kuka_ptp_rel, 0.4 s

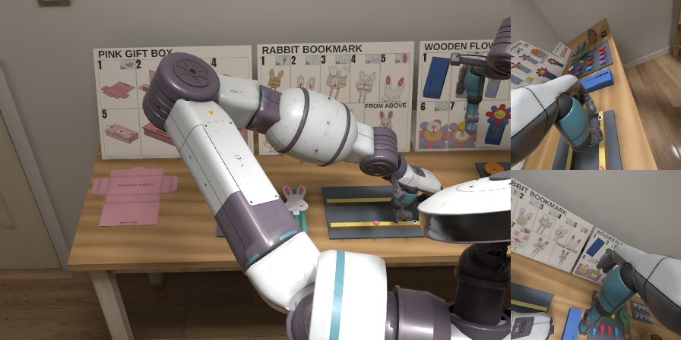R joints 137 38 -75 115 71 -97 73, 704 -51 293, 0 0 -100, 100 0 0, 119, tips 21 -14 152, 30 130 154, 6 130 155. L joints -26 138 51 127 77 -28 30, 599 24 36, 0 -1 -100, -49 87 -1, 5, tips 24 -40 133, 26 -77 136, 9 -54 93. Torso joints 290. Base. Camera -373 231 1049, 72 13 -68, 17 -99 -1

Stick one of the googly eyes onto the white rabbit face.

L: PTP_REL {A1 -1.73, A2 0.22, A3 0.08, A4 0.60, A5 -4.34, A6 -0.10, A7 3.38}
L: GRIP(5.9)
